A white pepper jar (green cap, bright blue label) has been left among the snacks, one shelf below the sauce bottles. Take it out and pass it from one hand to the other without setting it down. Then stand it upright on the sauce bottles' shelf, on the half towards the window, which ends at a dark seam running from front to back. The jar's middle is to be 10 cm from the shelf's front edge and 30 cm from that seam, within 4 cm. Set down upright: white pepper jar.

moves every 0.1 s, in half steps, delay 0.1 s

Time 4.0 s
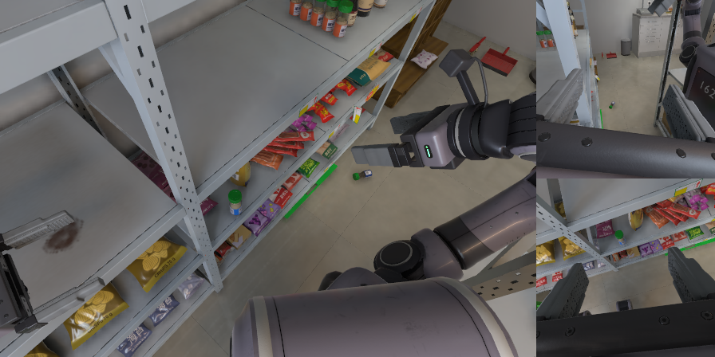C557 R550594333454573551577503564094e631600316 L443603290582507557555519419094e412634197

R496502501500498500481 L503504503498500501472e506460484
R486506510501490502500 L511510509498496499500e504482484
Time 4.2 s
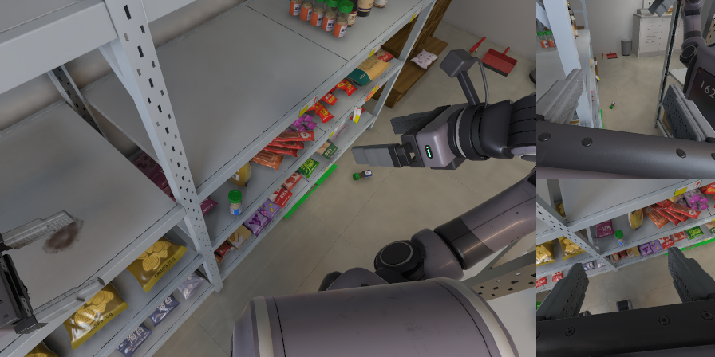C557 R550594333454573551577503564094e631600316 L443603290582507557555519419094e413628194

R474512518501482504500 L521520515498490499500
R462518526499474504500 L534532523498486499500
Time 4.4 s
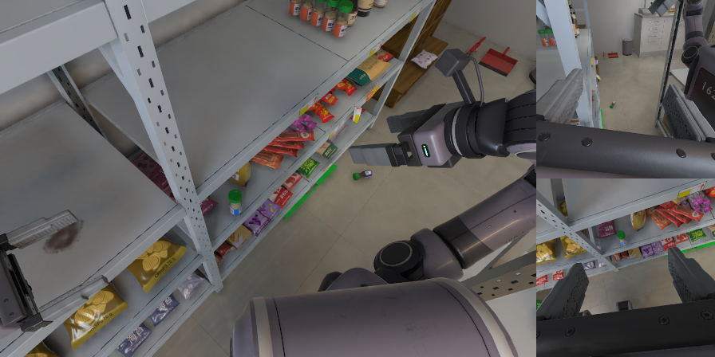C557 R548595335452573549574504568079e630601317 L444604291581507559557518420094e413626193

R454522528501468504500 L541538532497484497500
R452524529502464506500 L547544538497482497500
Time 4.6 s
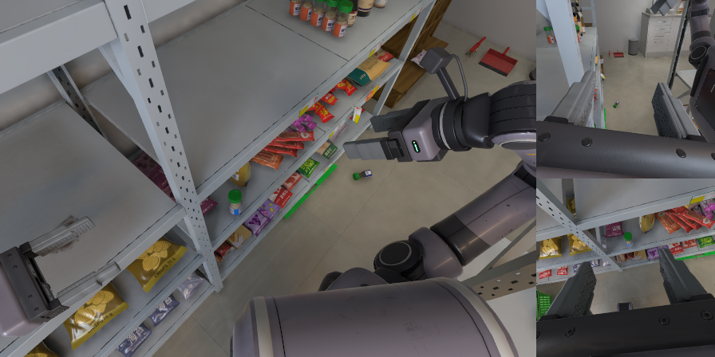C557 R544597337446572544567505574075e630603322 L448608294577508563561517423066e413627191

R454526526500462508500 L550548542497480497500
R457524523500462506500 L548548544497480497500
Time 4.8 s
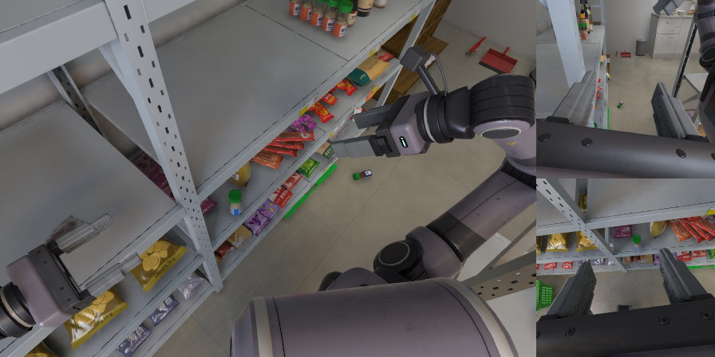C557 R539600340439570536556506583075e628606327 L453613298573508568566516427066e413628191

R460524520502462506500 L547550545497478497500
R464524519502462506500 L545550547497478497500
